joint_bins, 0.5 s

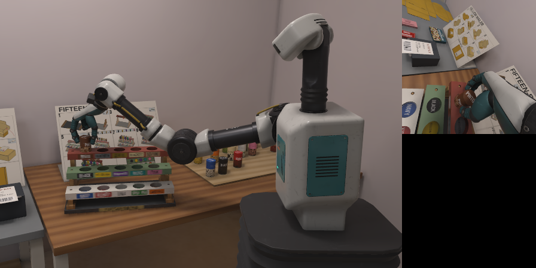R joints 71 11 62 -2 -92 10, 689 -357 198, 0 1 -100, 94 -33 0, 40, tips 15 18 124, 24 73 125, 7 73 125, -10 43 56, -22 41 51. Torso joints 290. Base. Camera 346 937 612, -4 -96 -28, -100 3 4

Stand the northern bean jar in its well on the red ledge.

135 128 125 127 124 127 116 128 128 128 128 129 128 128 130 128 128 125 133 128 127 133 128 128 128 128
